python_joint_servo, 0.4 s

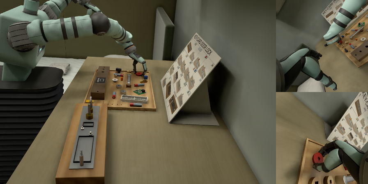R joints 116 24 -105 74 -133 95 -92, 619 -19 840, 0 0 -100, 78 -62 0, 31, tips 13 17 105, 20 61 105, 5 60 105. L joints 135 78 -76 140 129 -106 126, 383 133 1067, 0 0 -100, -100 0 0, 81, tips 13 10 103, 18 -89 104, 3 -90 105. Torso joints 154. Base. Camera 411 -1320 1327, 14 90 -41, 99 -13 5
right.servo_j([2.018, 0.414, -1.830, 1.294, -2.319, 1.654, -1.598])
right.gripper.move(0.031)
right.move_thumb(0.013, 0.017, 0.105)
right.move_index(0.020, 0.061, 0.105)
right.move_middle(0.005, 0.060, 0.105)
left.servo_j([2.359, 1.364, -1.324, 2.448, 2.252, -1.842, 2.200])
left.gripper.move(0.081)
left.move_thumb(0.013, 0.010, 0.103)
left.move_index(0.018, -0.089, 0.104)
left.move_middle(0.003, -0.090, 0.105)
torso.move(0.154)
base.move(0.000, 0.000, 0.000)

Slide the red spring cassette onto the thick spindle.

right.servo_j([2.052, 0.432, -1.824, 1.308, -2.299, 1.672, -1.619])
right.gripper.move(0.017)
right.move_thumb(0.015, 0.035, 0.100)
right.move_index(0.019, 0.053, 0.103)
right.move_middle(0.005, 0.052, 0.103)
left.servo_j([2.360, 1.364, -1.324, 2.449, 2.253, -1.842, 2.201])
